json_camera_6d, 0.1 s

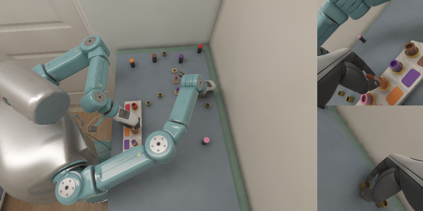R 226 -56 873, 3 43 90, 92 -37 15, 17, tips 15 24 125, 16 69 125, 6 43 74. L -111 93 750, 4 44 90, -99 -9 9, 2, tips 16 -35 124, 17 -58 125, 7 -45 62. Base. Camera 799, -3 -44 -90
{"right": {"position": [0.226, -0.056, 0.873], "rotation": [-0.396, -0.823, 0.407, 0.918, -0.367, 0.150], "gripper": 0.017, "thumb": [0.015, 0.024, 0.125], "index": [0.016, 0.069, 0.125], "middle": [0.006, 0.043, 0.074]}, "left": {"position": [-0.111, 0.093, 0.750], "rotation": [-0.118, 0.896, -0.428, -0.992, -0.087, 0.091], "gripper": 0.002, "thumb": [0.016, -0.035, 0.124], "index": [0.017, -0.058, 0.125], "middle": [0.007, -0.045, 0.062]}, "base": [0.000, 0.000, 0.000]}

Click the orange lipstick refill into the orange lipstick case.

{"right": {"position": [0.226, -0.056, 0.872], "rotation": [-0.396, -0.823, 0.407, 0.918, -0.367, 0.150], "gripper": 0.016, "thumb": [0.015, 0.024, 0.125], "index": [0.016, 0.069, 0.126], "middle": [0.006, 0.044, 0.074]}, "left": {"position": [-0.111, 0.095, 0.756], "rotation": [-0.118, 0.896, -0.428, -0.992, -0.087, 0.091], "gripper": 0.000, "thumb": [0.018, -0.062, 0.113], "index": [0.021, -0.032, 0.113], "middle": [0.007, -0.045, 0.063]}, "base": [0.000, 0.000, 0.000]}
